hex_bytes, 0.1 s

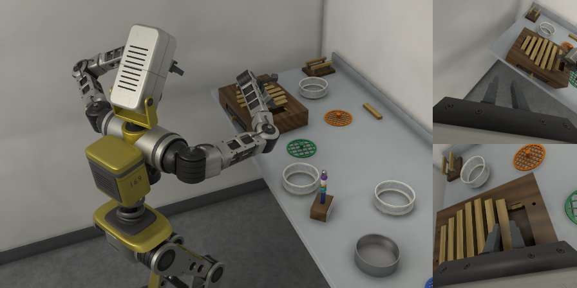R 134 1071 1643, 47 79 40, 40 21 -89, 21. L -233 925 1701, 49 74 45, 68 0 -74, 26. Base. Camera 1174, -5 61 79, 100 8 0

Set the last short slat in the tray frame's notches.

7FA8028047D58067DBFFF800800800800800800C31800800800
